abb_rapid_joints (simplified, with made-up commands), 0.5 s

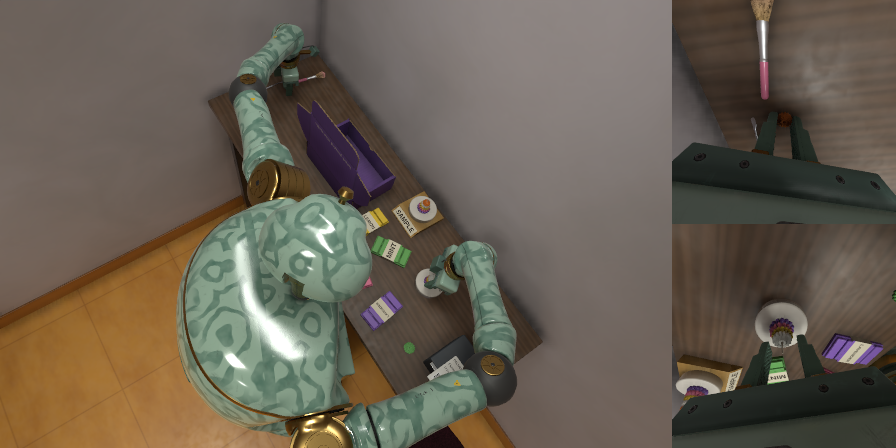R joints 101 -5 -116 72 134 -74 123, 449 87 59, -17 12 -98, -56 -83 -1, 36. L joints 148 107 -147 45 114 -89 -29, 176 789 13, -1 0 -100, 1 -100 0, 20. Torso joints 295. Base. Camera 39 -197 1200, 15 38 -91, 98 -19 8
T_ROB_R: MoveAbsJ [101.3,-5.1,-115.6,71.9,134.5,-73.9,123.0], v10, fine, tool0;
T_ROB_R: g_MoveTo 36.0;
T_ROB_L: MoveAbsJ [147.6,107.0,-146.8,44.6,113.5,-89.1,-28.7], v10, fine, tool0;
T_ROB_L: g_MoveTo 19.8;
Set_torso [294.6];
Set_base [0.0,0.0,0.0];

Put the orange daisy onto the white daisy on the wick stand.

T_ROB_R: MoveAbsJ [102.9,-4.7,-114.8,72.8,135.9,-75.1,123.7], v40, fine, tool0;
T_ROB_L: MoveAbsJ [131.9,109.7,-124.6,63.3,112.4,-99.6,-12.1], v200, fine, tool0;
T_ROB_L: g_MoveTo 16.9;
Set_base [-0.1,-0.1,0.0];
